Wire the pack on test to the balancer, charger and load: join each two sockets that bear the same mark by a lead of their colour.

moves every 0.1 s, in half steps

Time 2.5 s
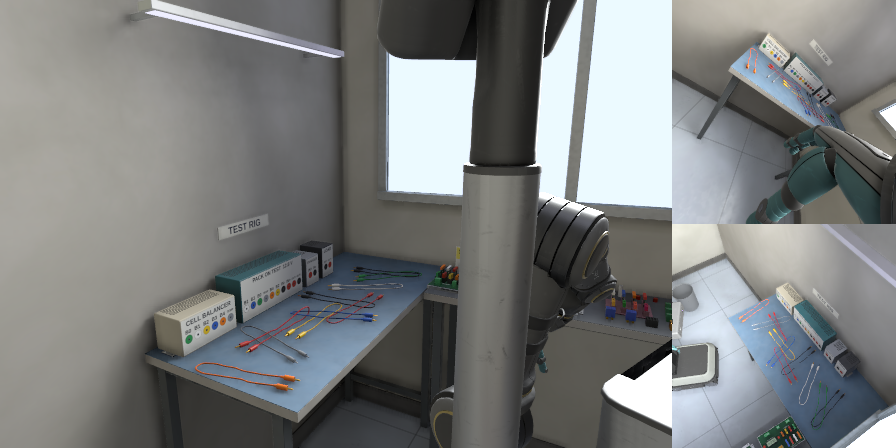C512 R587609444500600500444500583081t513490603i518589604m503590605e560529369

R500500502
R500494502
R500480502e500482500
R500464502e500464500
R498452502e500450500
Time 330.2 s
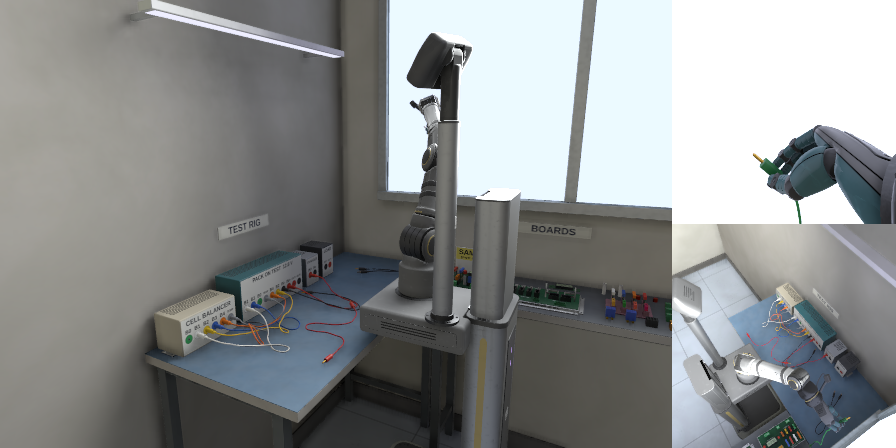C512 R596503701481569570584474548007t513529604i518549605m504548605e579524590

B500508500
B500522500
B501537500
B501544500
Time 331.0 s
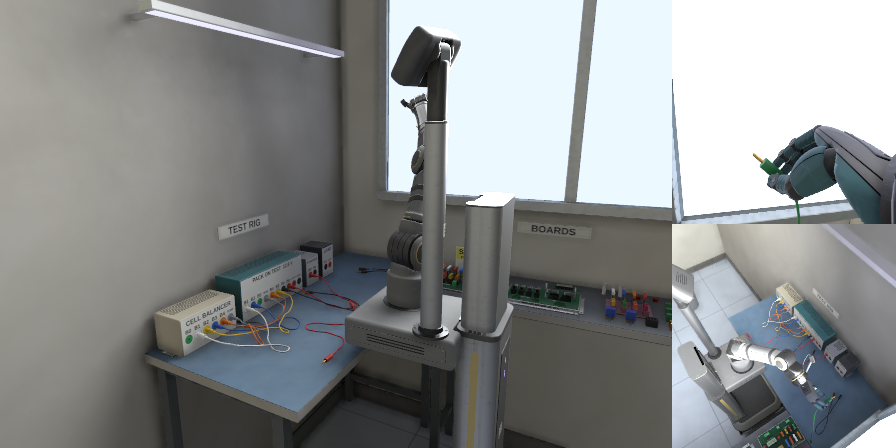C512 R585503683482568571584474547007t513529604i518549605m504548605e568524573

hold
hold
hold
hold
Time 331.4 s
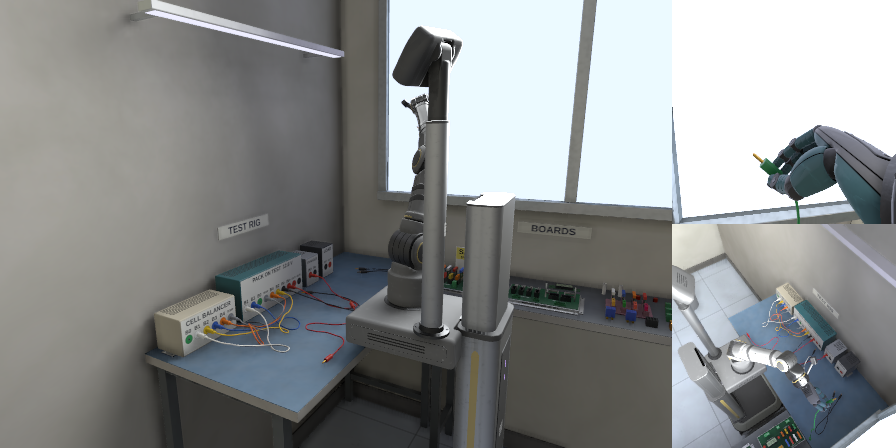C512 R586503684481569570584474547007t513529604i518549605m504548605e568524573

hold
hold
hold
hold
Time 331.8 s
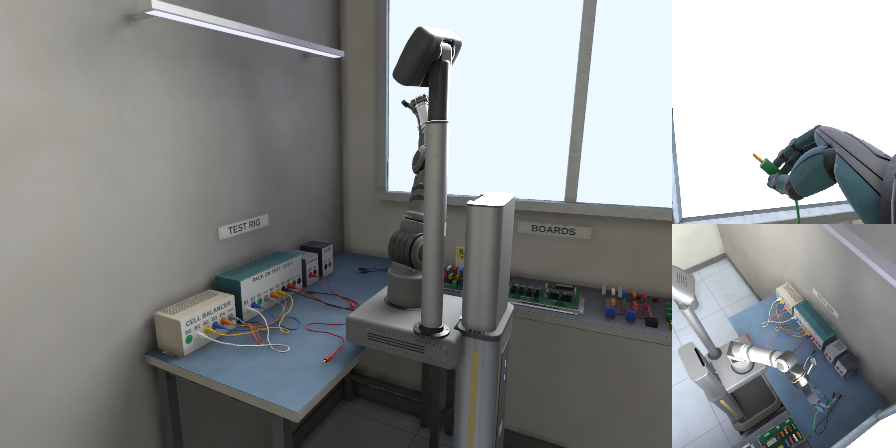C512 R586503684481569570584474547007t513529604i518549605m504548605e568524573

hold
hold
hold
hold
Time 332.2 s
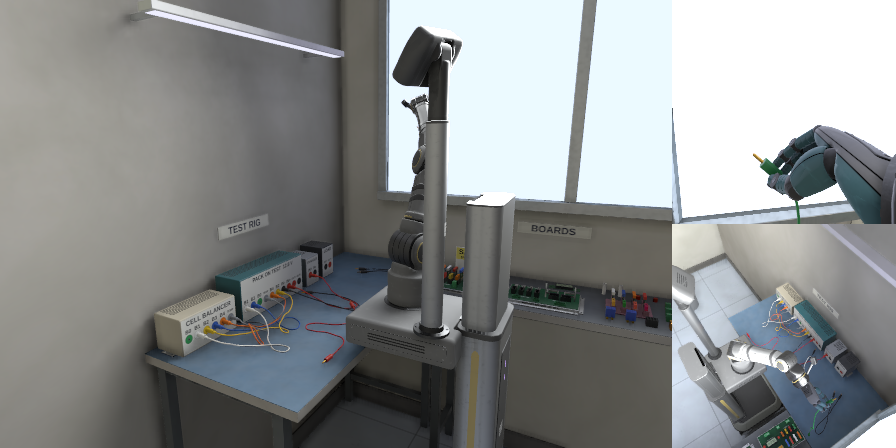C512 R586503684481569570584474547007t513529604i518549605m504548605e568524573

hold
hold
hold
hold
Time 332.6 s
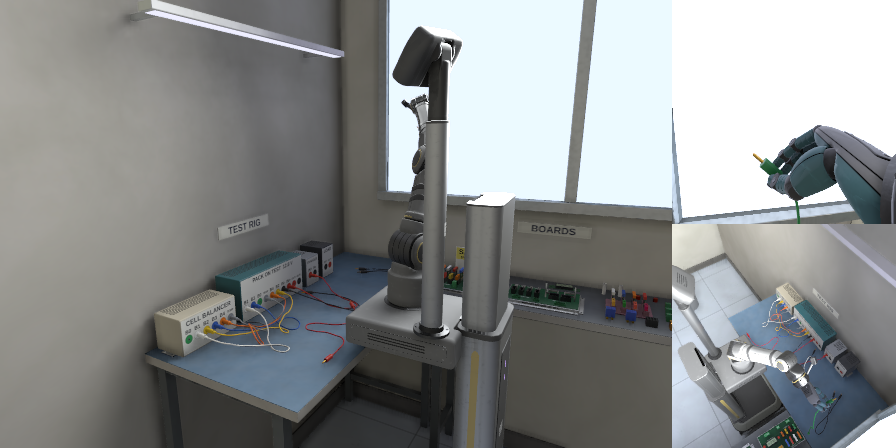C512 R586503684481569570584474547007t513529604i518549605m504548605e568524573

hold
hold
hold
hold
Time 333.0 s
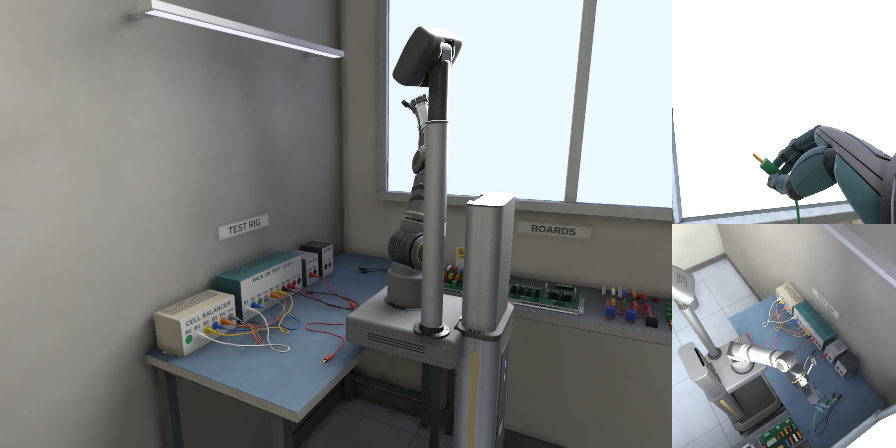C512 R586503684481569570584474547007t513529604i518549605m504548605e568524573

hold
hold
hold
hold
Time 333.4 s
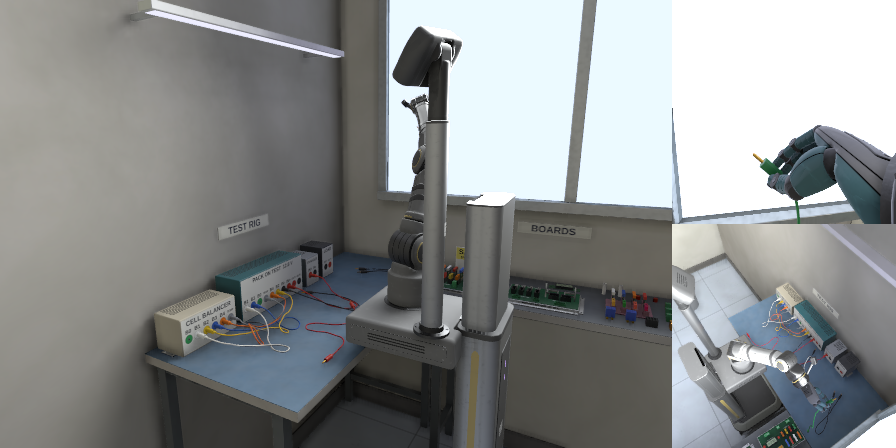C512 R586503684481569570584474547007t513529604i518549605m504548605e568524573

hold
hold
hold
hold
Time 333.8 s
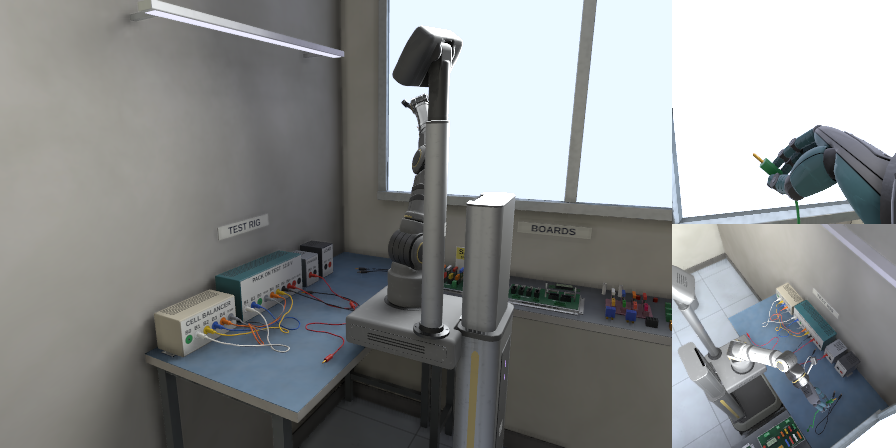C512 R586503684481569570584474547007t513529604i518549605m504548605e568524573

hold
hold
hold
hold
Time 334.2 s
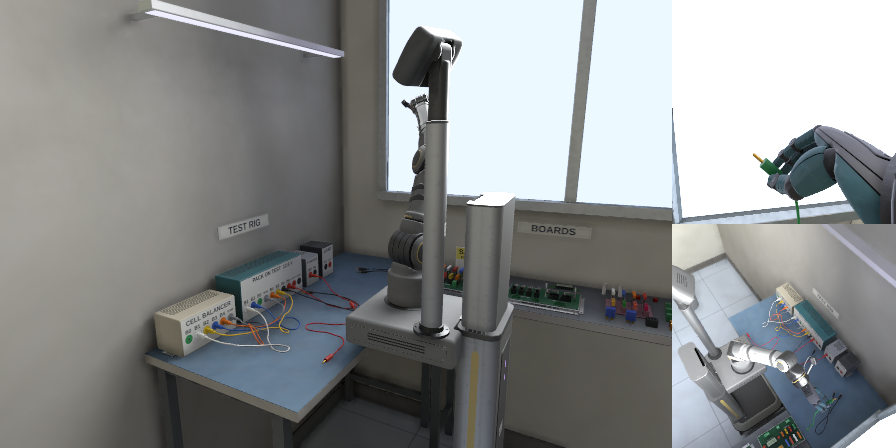C512 R586503684481569570584474547007t513529604i518549605m504548605e568524573

hold
hold
hold
hold
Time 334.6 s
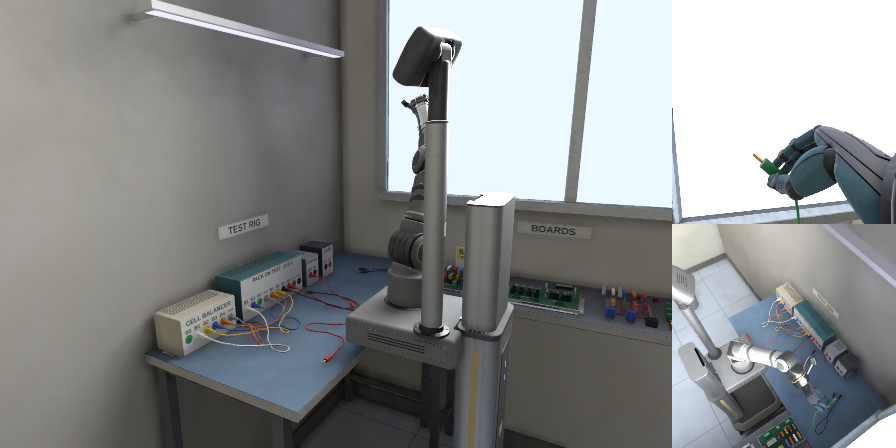C512 R586503684481569570584474547007t513529604i518549605m504548605e568524573

hold
hold
hold
hold
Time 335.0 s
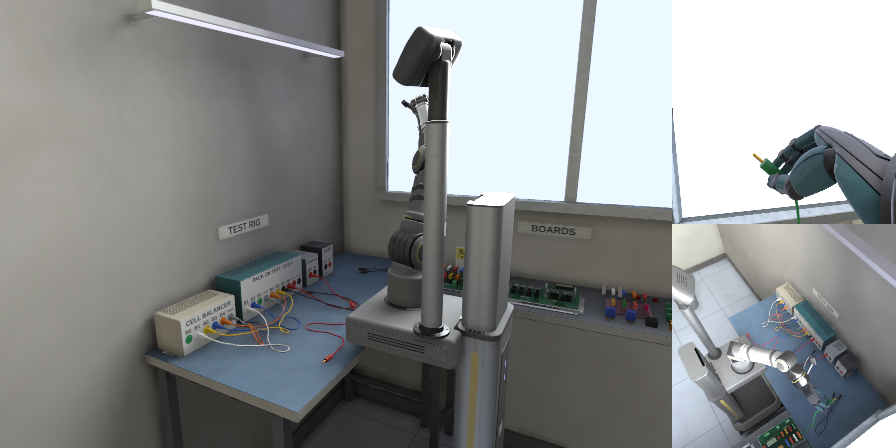C512 R586503684481569570584474547007t513529604i518549605m504548605e568524573

hold
hold
hold
hold
hold
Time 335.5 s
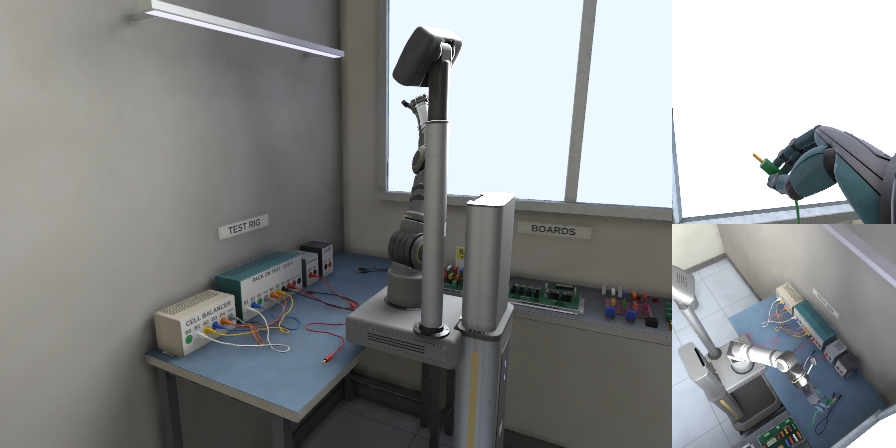C512 R586503684481569570584474547007t513529604i518549605m504548605e568524573

R479504494
R456512486
R423524474494498501500
R403536464487498502500
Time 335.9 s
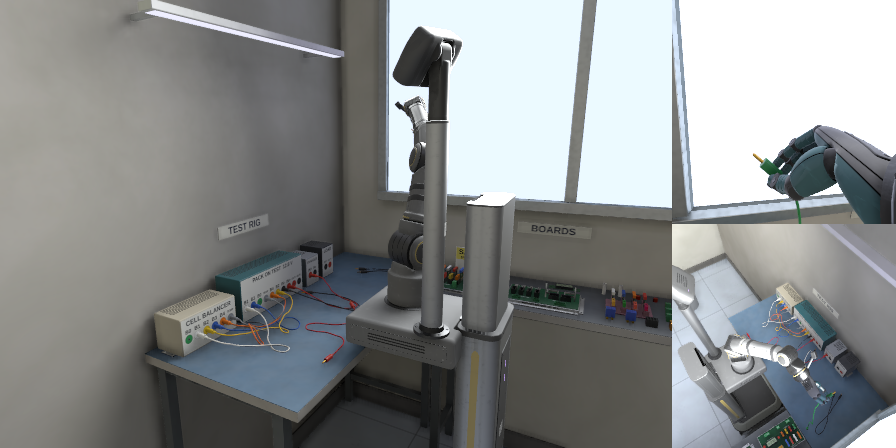C512 R580505682481569570584475548007t513529604i518549605m504548605e565522568

R392548458479496504500t503514495m500495497
R390554456473496505500t503516494i499490496m500494497
R392560454469492505500t503517493i499489496
R395562453467490504500t503518493i499488495m500494497
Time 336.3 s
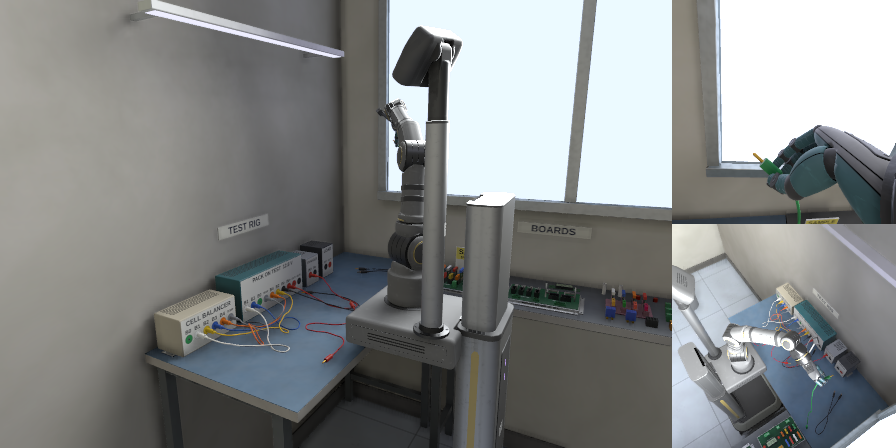C512 R558516673477579557583485554006t513530604i518549605m504548604e555519561

R399566452465490504500
R401568450463488502500
R405570451463488502500
R405574451465486500500
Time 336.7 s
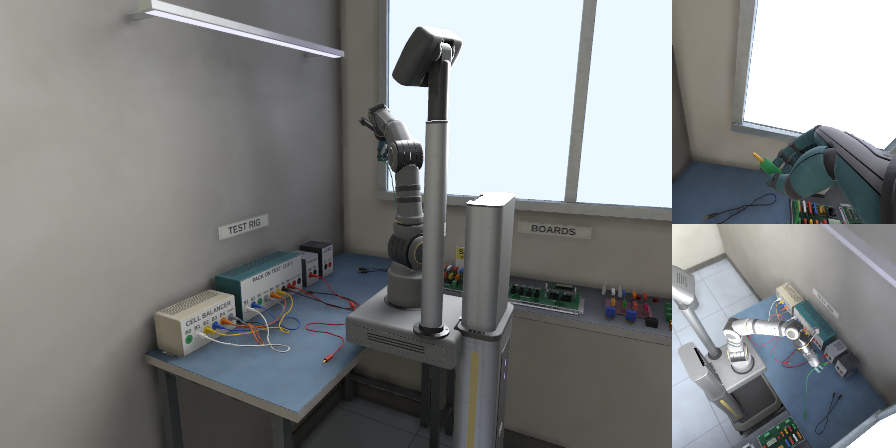C512 R541529664473589537579499561006t513530604i519549605m503548604e548518557

R407576449470484499500e459502477
R407578449472484497500e456502474
R410578447474484495500
R412580448477484494500
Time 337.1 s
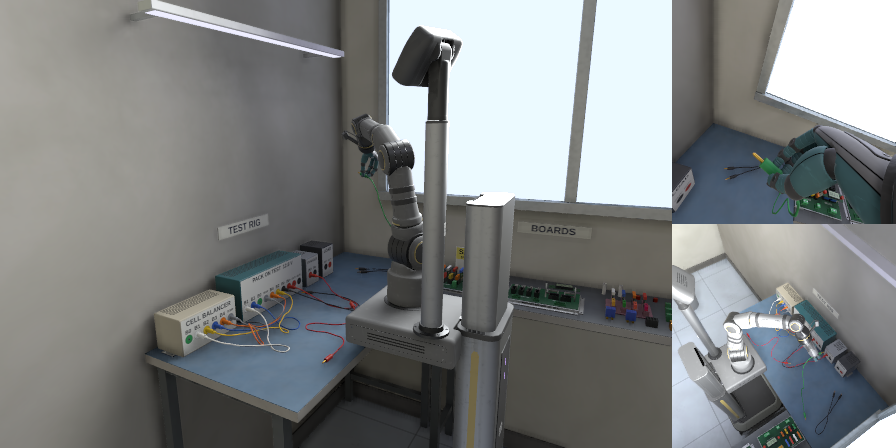C512 R525543654472594519573508568006t513530604i519549605m503548604e541518553

R414580446481484493500
R414582446485484493500
R414584446489484494500
R416584445491486492500
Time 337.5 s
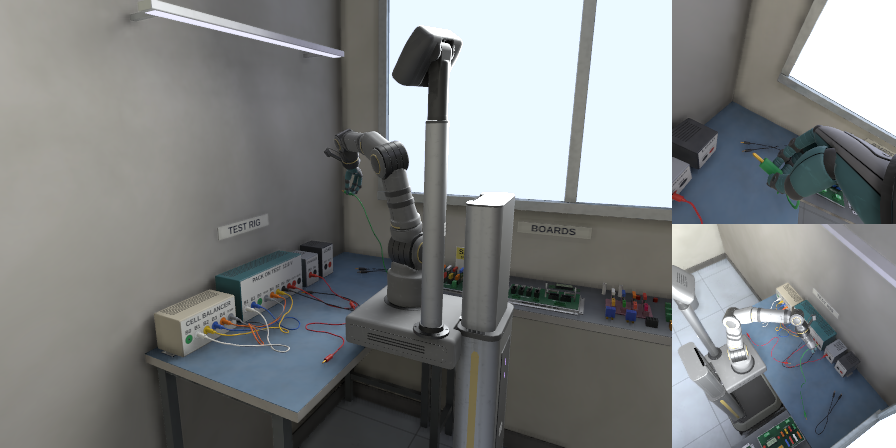C512 R510557644475596509567511574006t513530604i519549605m503548604e536520547

R416584445493486493500e467512466
R419586443495486491500
R419588443497486491500t502516494i498489496
R419588443499488494500t501514495i498490496m500495498
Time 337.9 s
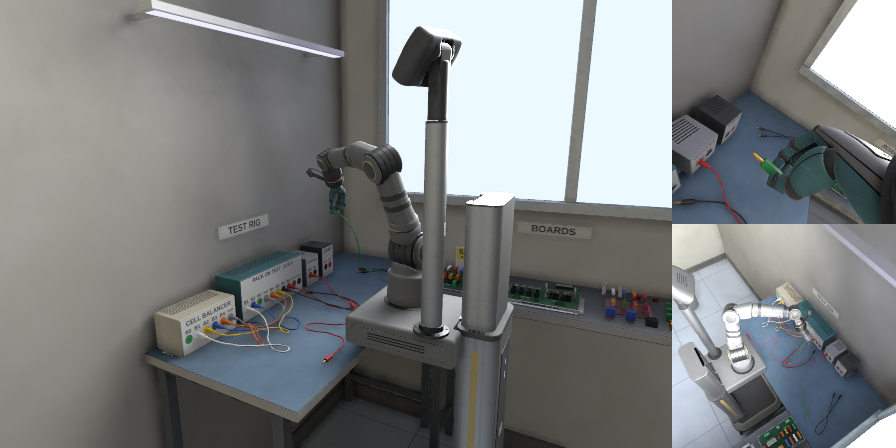C512 R495573633479598504561509579006t513530604i518549605m503548604e530522541

R421588443501490494500t501516494i498489496
R423588444501490494500t502518493i499488495m501494497
R423588442501490494500
R423590442501492496500
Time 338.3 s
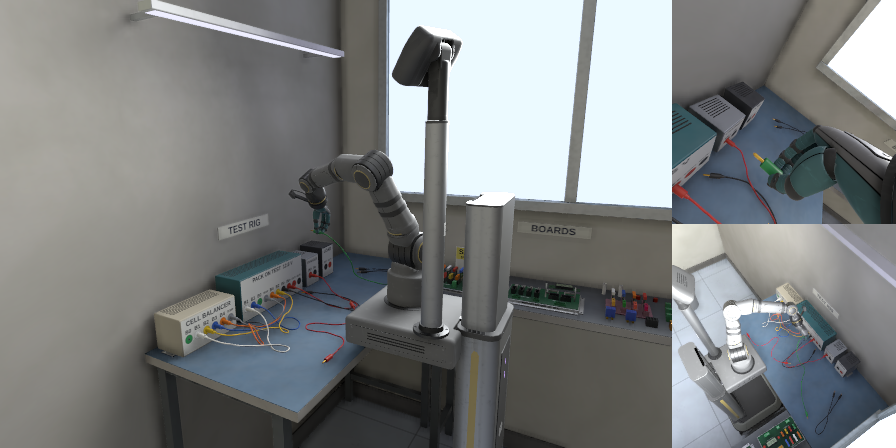C512 R483587624483598504557507582006t513530604i516549605m504548604e523526536

R425592442501494496500
R427592442500496498500
R427590442
R429592441
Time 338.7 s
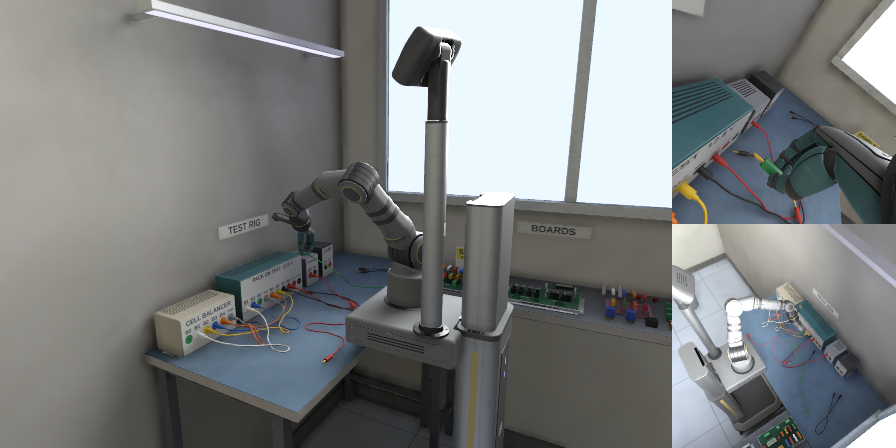C512 R470603614484599504554505584006t513530604i516549605m504548604e514533531

R429592441
R432594439
R432594439e456556482
R436594440
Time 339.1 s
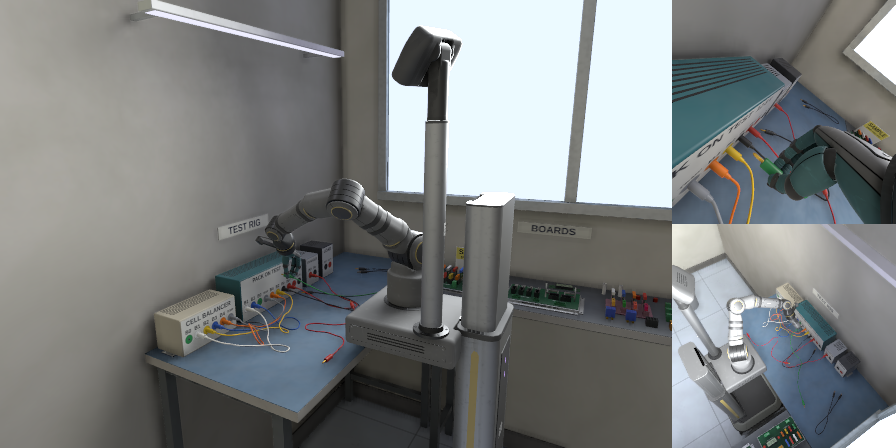C512 R456622602484599504554505584006t513530604i516549605m504548604e505543527

R439592441
R447588444
R459572454t501515494i500490496m500495498
R471552466t500513495i500492497m500496498
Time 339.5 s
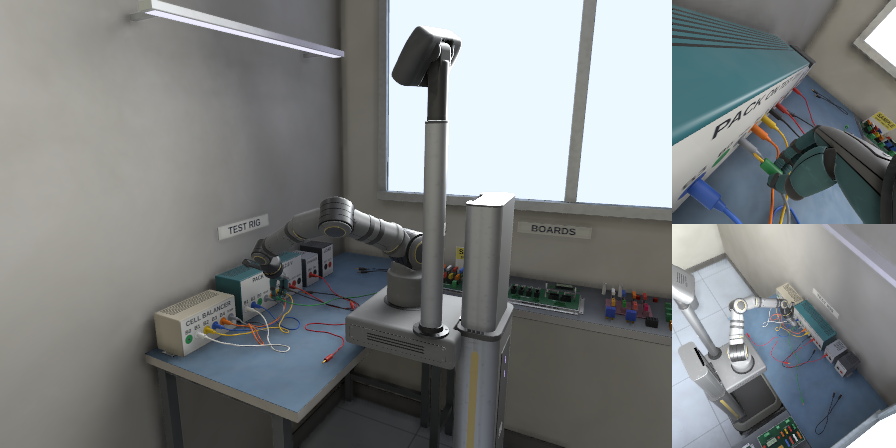C512 R447637592484599504555505584007t513530604i517549605m504548604e499554524

R485532479t500512496
R492520486
R497510493t502514495
hold
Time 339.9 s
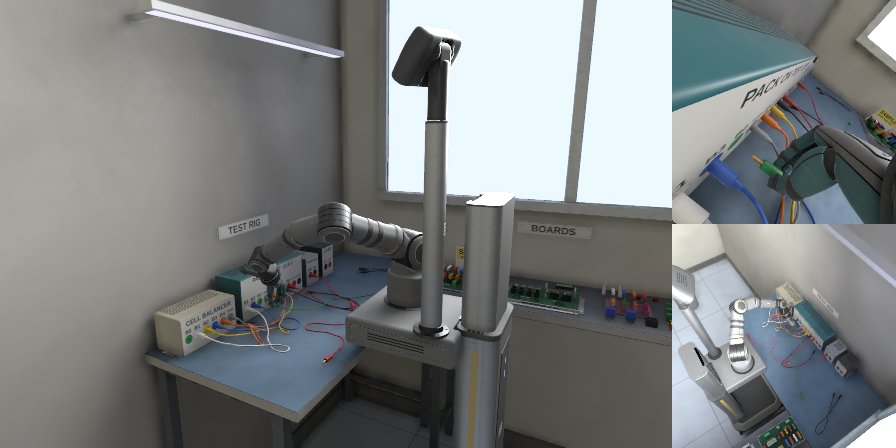C512 R445640589484599504554505584007t512529604i517549605m504548604e497557523

hold
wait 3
R504498503
hold
hold
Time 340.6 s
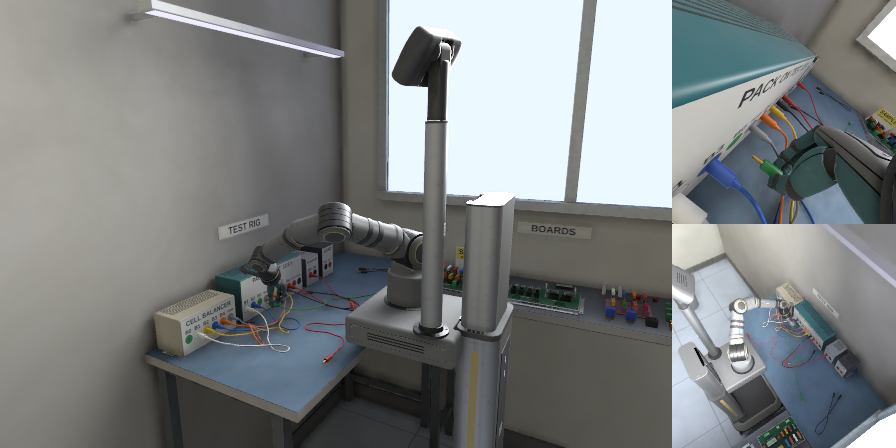C512 R446640590484599504554505584007t512529604i517549605m504548604e498557523

R502500502
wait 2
R493500507498502498500
R486498510
R477498514497504495500
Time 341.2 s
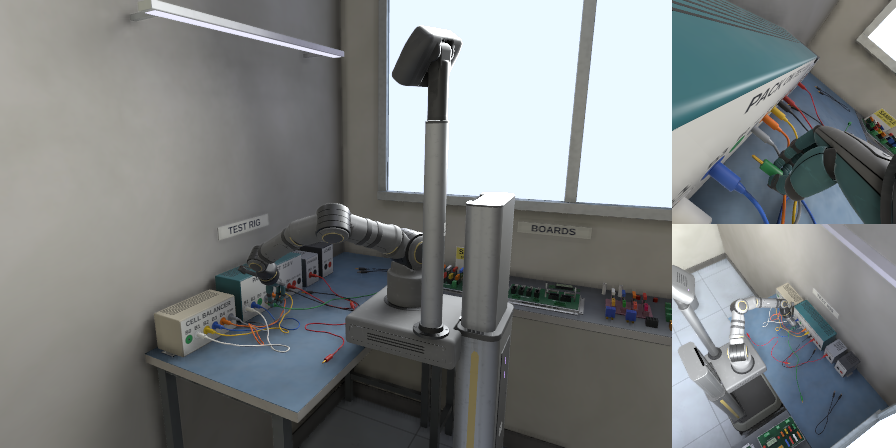C512 R444640590485599504555505583007t512529604i517549605m504548604e497558524

R477500514497506495500
R479500513
R484500511
R486500510
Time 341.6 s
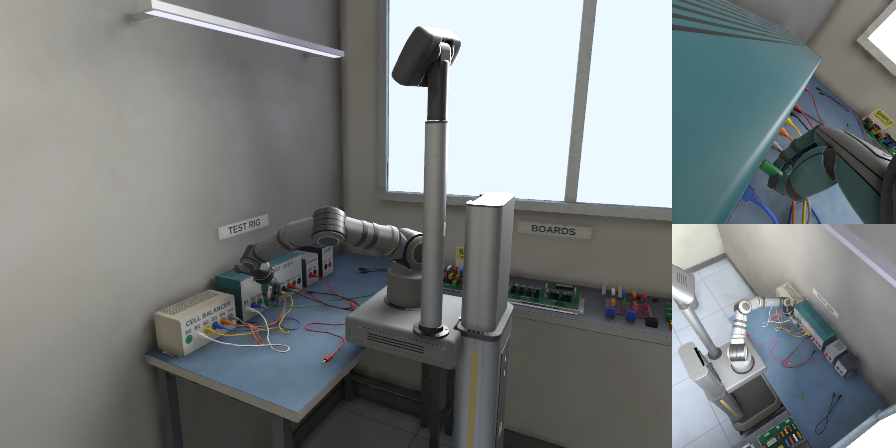C512 R441640592487599503557505582007t512529604i517549605m504548604e494561528

R486500510
R488500510
R490500508
R493498505
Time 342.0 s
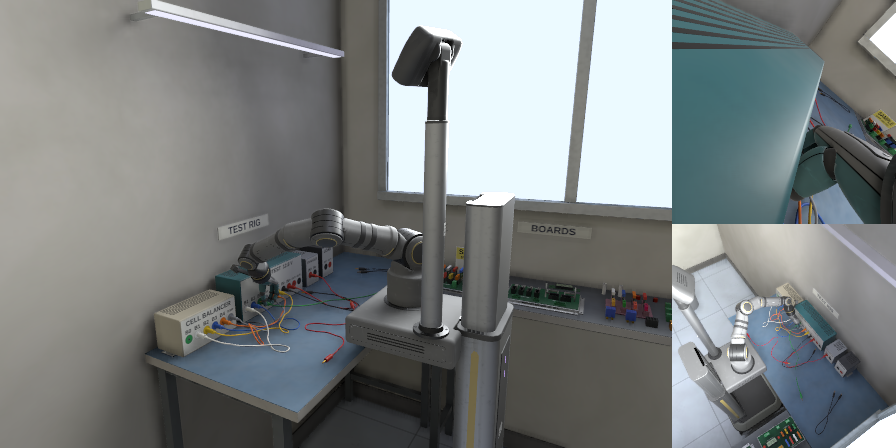C512 R439640594487599503557505582007t512529604i517549605m504548604e493562530

hold
Rt503516494i500491497
R499500504t503518493i500490496m500494498
Rt503520493i500488496
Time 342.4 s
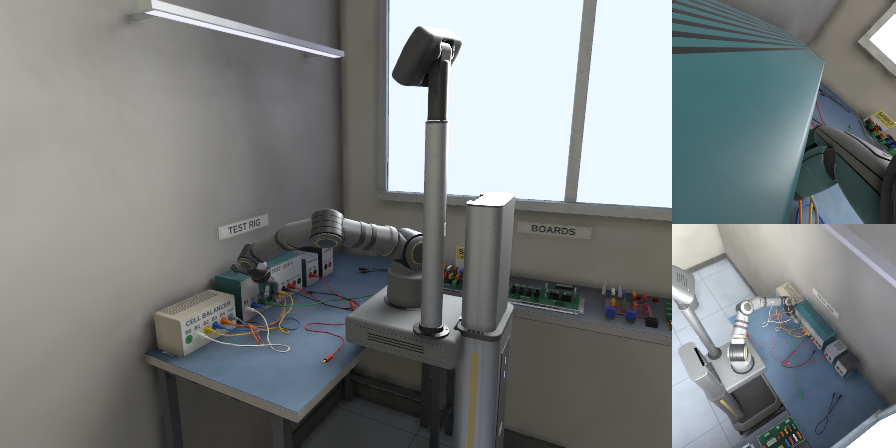C512 R439640594487599503557505582007t512530604i517549605m504549605e492563530

R497500504t503522490i500486494m500492497
R495498505t504525489i500484493m500491496
R488498508t505525488i499483492m501490495
R486498510
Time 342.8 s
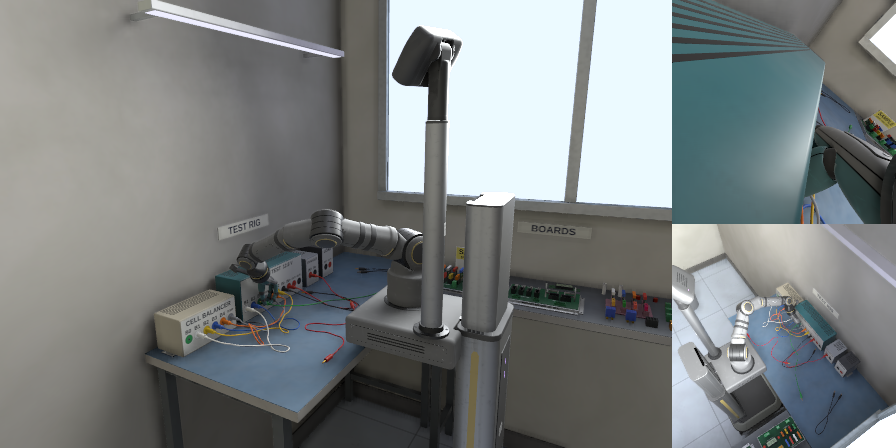C512 R438640594487599503557505582006t511531604i518549605m503549605e492563530

R484498509e495502515
R486498508
R484498509
R482498507
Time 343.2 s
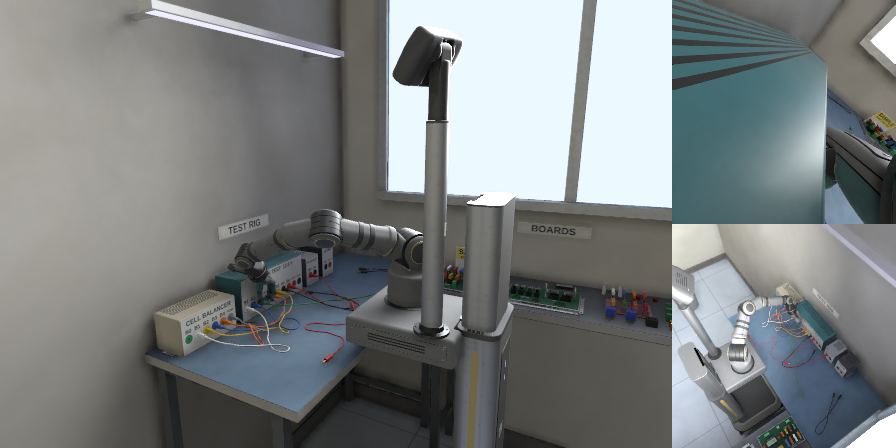C512 R436640595488599503557505582006t511530604i514549604m504549605e491563533

R485500505
R485500503
R485502503
R489502504
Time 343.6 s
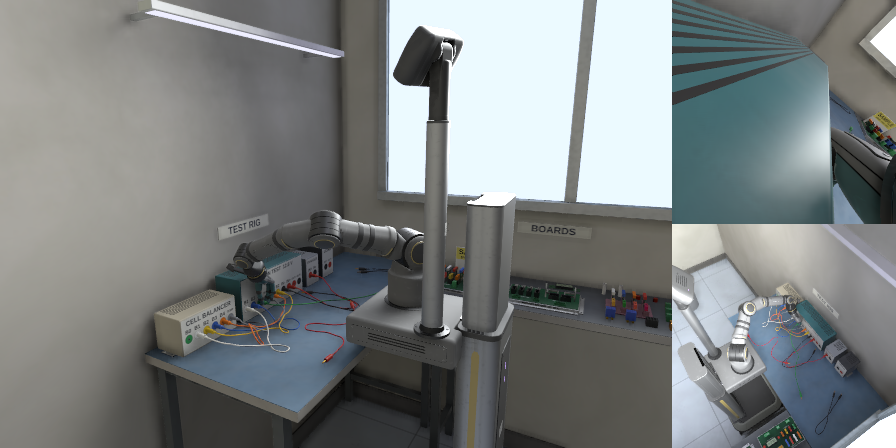C512 R435640595488599503558505582007t509531604i514549604m504550605e491564534

R495502503
R500502502
R506502501
R508502499m500488494
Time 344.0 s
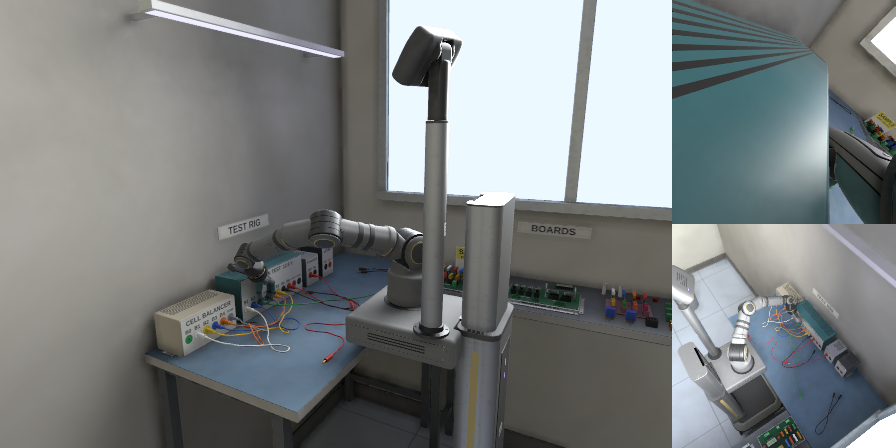C512 R436640595487599503557505582007t511530604i514549604m504550605e491564533

R511502498
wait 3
R504500503t503520492i502487495m500492497
R502498502t501507498i501496499m500497499
R506496501t500499500i500501500m500501500
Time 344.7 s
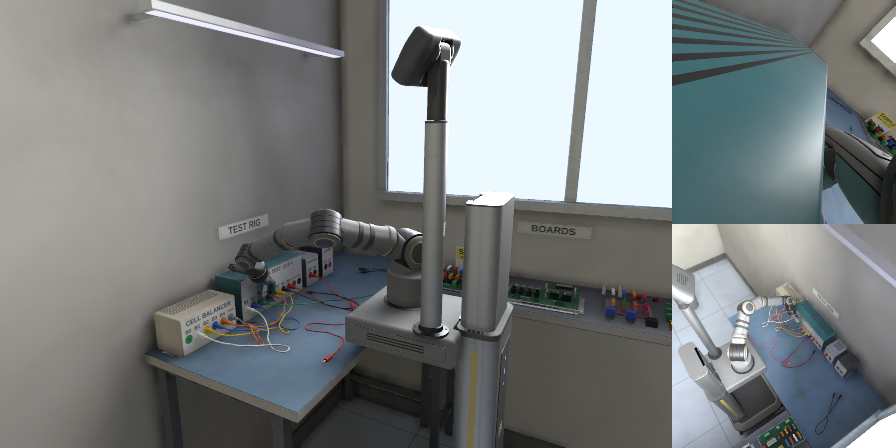C512 R436640595487599503557505582007t512529604i515548604m504549605e491563532

R509494497t500499500i499501500m500502500
R515482495t500499500i499502500m500502500
R520470489500498500500t500499500i499503500m500503500
R538466478498494500500t500496500i499504500m500504500
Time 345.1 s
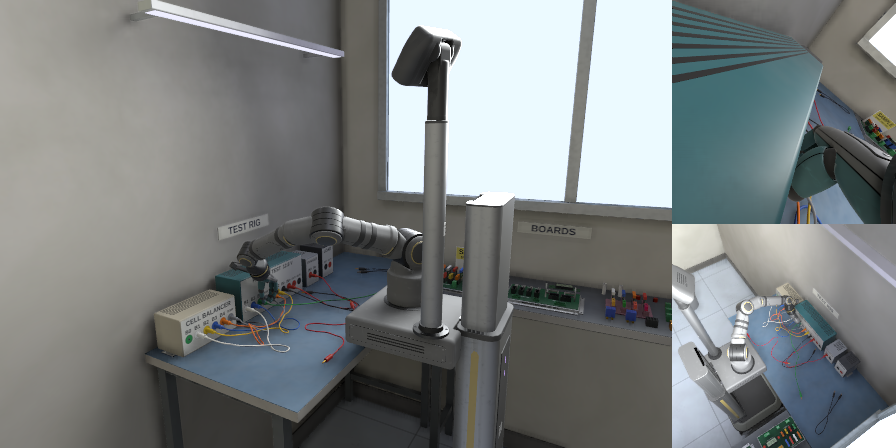C512 R439638594487599503557505582011t513527605i514550604m504551605e493560530

R556468469496490499500t500495500i501504500
R561476468496488499500m500503500e547442466
R552482473496490499500t500498500i503502501
R531492485i502502501m499501500
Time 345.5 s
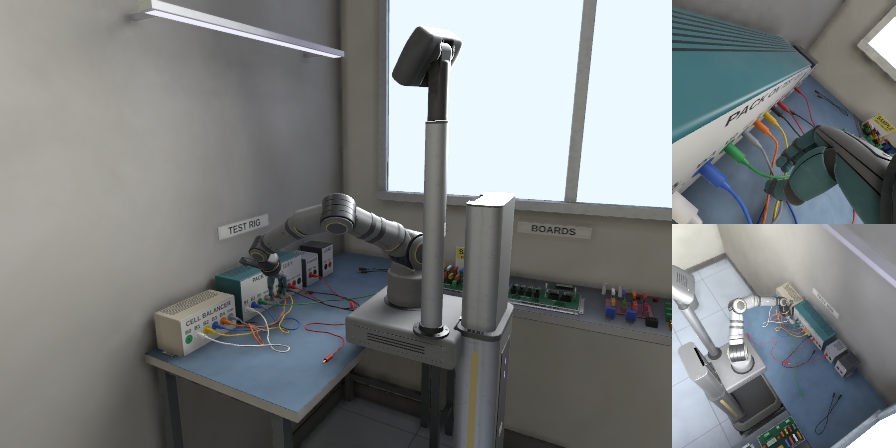C512 R448633588487599500552507585019t512523605i516554605m504555605e501551524

R513496494i502501501
hold
hold
R512480502500504498500
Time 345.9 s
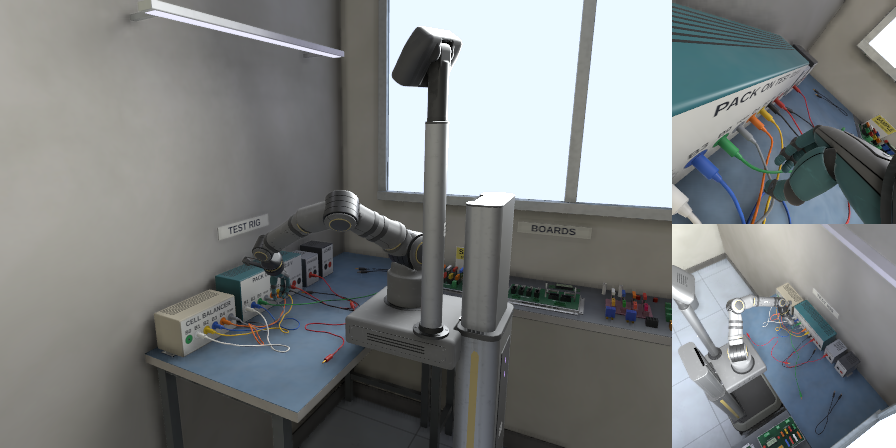C512 R449633587487599499551507586020t512523605i517555606m503555605e502550523

R528458505500510500500
R554432505500520500500
R578420508500526500500
R598416507500532500500
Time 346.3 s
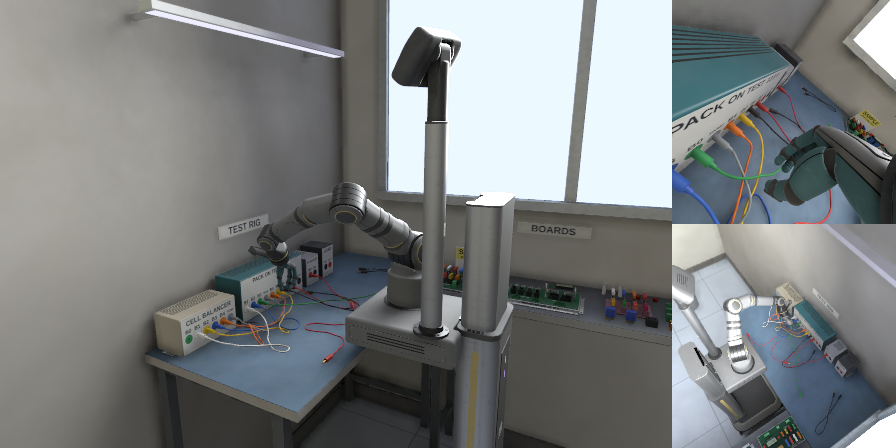C512 R455625588487599500557507582020t512523605i518555606m503555605e508543522

R608416509500534498500e570438496
R610420507500538498500
R608424509500538498500
R592440508498534498500
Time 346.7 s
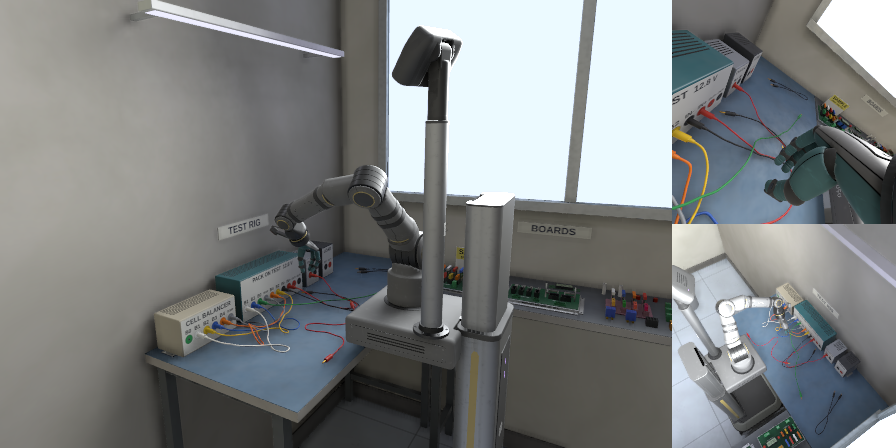C512 R476609589487599504575507566020t512523605i518555606m503555605e520533521

R572454507498528498500
R542474505500518498500
R518488503500510498500
hold
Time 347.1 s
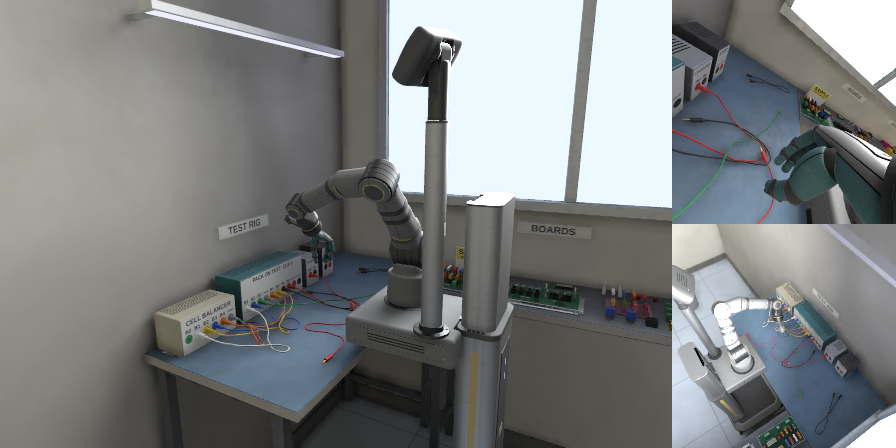C512 R485603590488599505583507556020t512523605i518555606m503555605e526530520

hold
R500500502500500500500
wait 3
R499494504500500502500
R495484507499504508500e512490510
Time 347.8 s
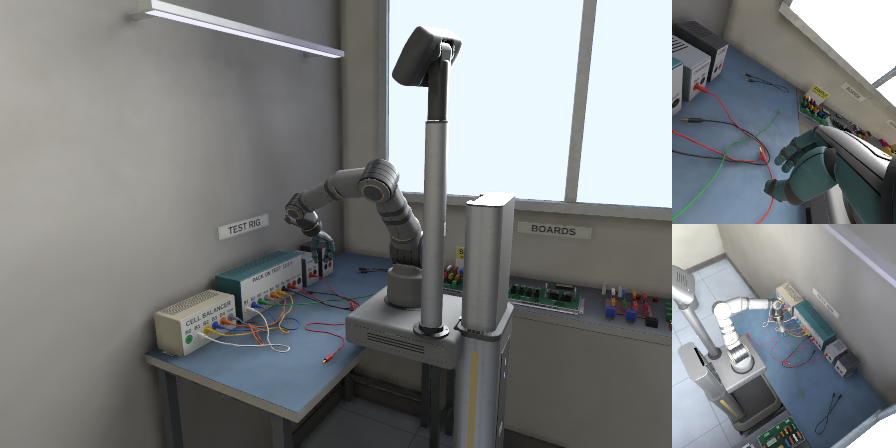C512 R485602590488599505583507555020t512523605i518555606m503555605e526531520

R492468513499508516500e521482518
R488454520497512526500e532472528
R489438530496518534500e542466538
R492430543491524539500e549462553
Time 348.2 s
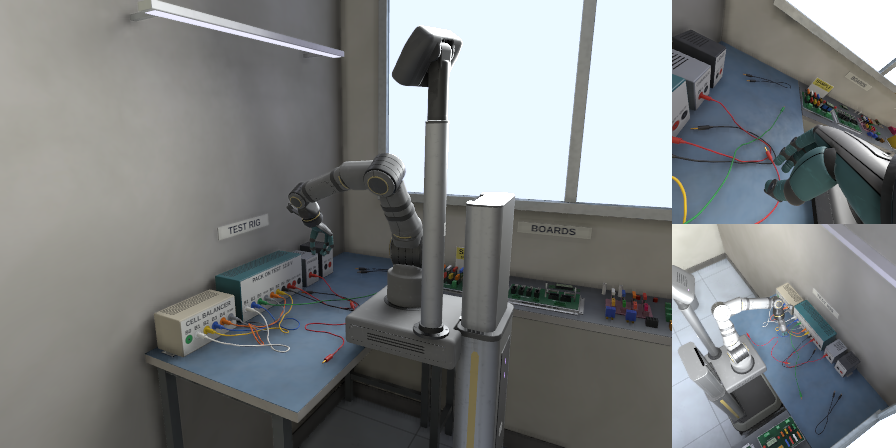C512 R483595593475597505585519550020t512523605i518555606m503555605e531526525

R502428557488532543500e555460569
R513434573482538544500e556462583
R527452590478546543500e556466597
R542478605473552536500e549476612
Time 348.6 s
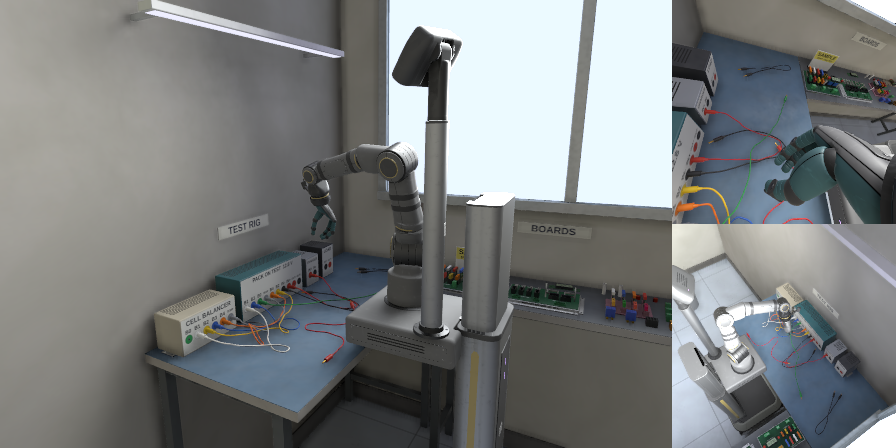C512 R483584602455589504585542532020t512523605i518555606m503555605e540520538

R555510615469560527500e541488625
R568546620465564516500e527502633
R581582618464566506500e513514634
R591612607465566492500e495528629
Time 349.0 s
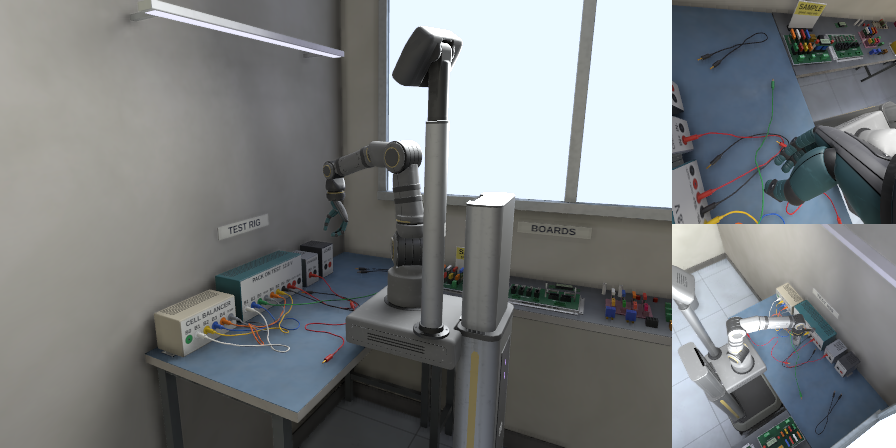C512 R495588624443582507581557485020t512523605i518555606m503555605e546519561

R602634591467564480500e482538623
R609642574471560466500e468550612
R614642555477554459500e460556599
R617630541482548452500e453560583
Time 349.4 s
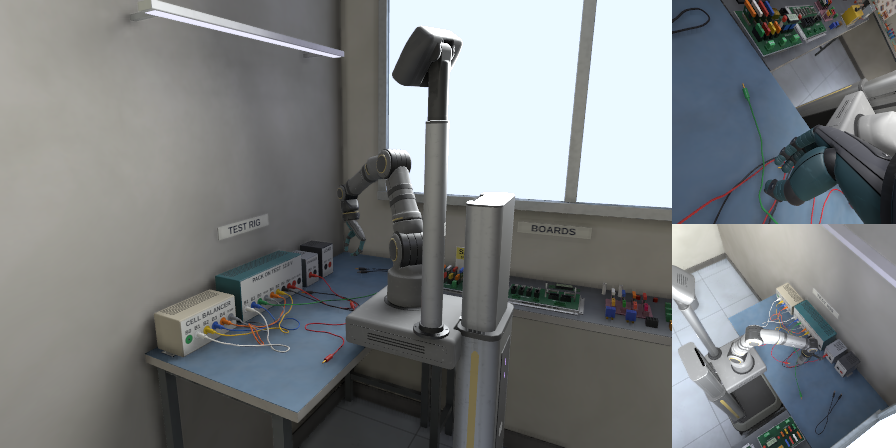C512 R514613639460591509576538447020t512523605i518555606m503555605e542527582

R613612528488540451500e451558569
R606588521493532450500e452554554
R595566515498526455500e456548541
R579546512499520461500e463542528
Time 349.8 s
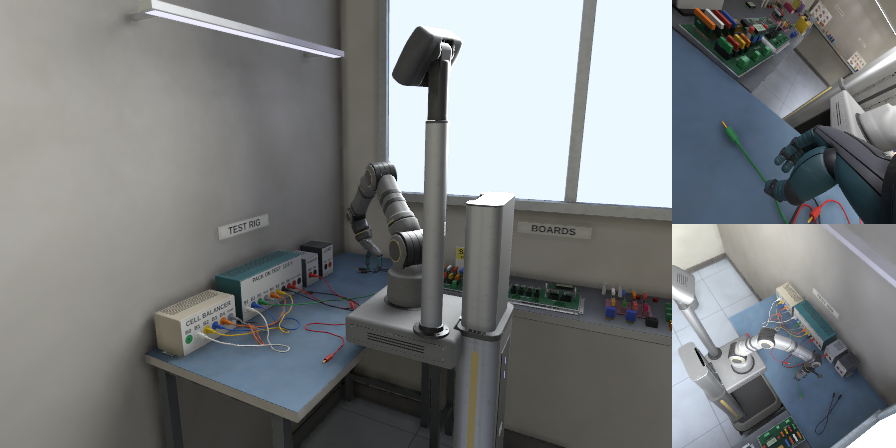C512 R534631643490599508569513429020t512523605i518555606m503555605e533537593

R559532509501514470500e470534519
R540518505502508478500
hold
hold
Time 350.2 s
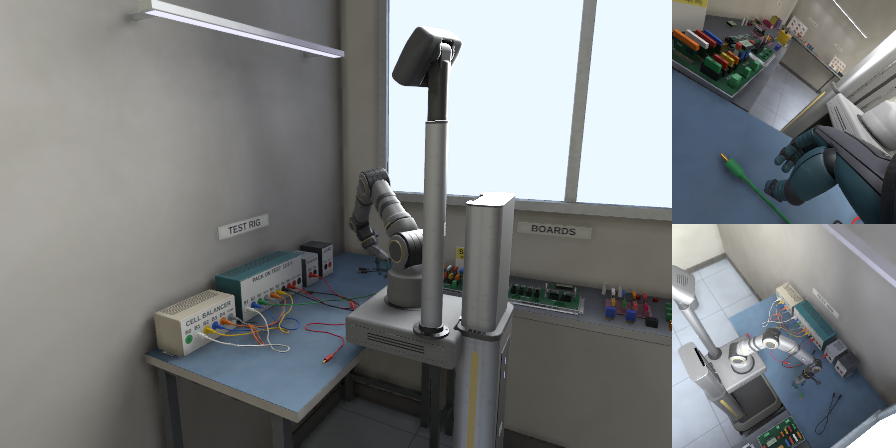C512 R543635644506599509565503424020t512523605i518555606m503555605e529541596

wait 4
R498500500
hold
hold
R509516508
R517532517500502500500
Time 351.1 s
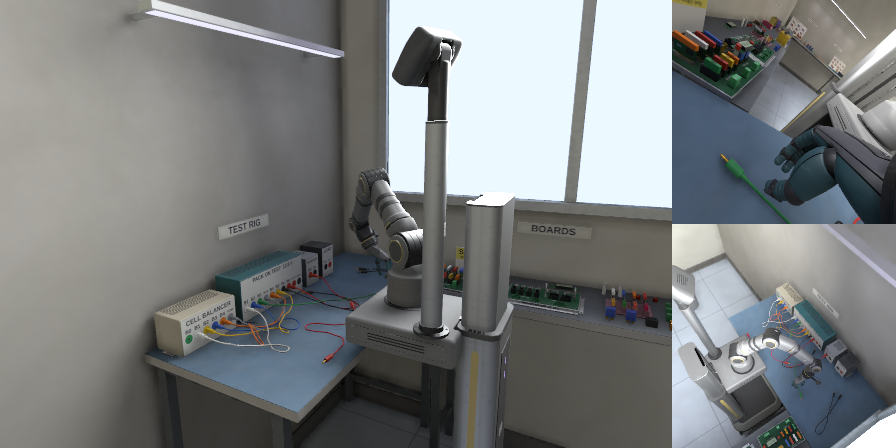C512 R543636644506599509565503424020t512523605i518555606m503555605e529542596

R528550527498504500500
R529556530
R522554522
R514546515500502500500
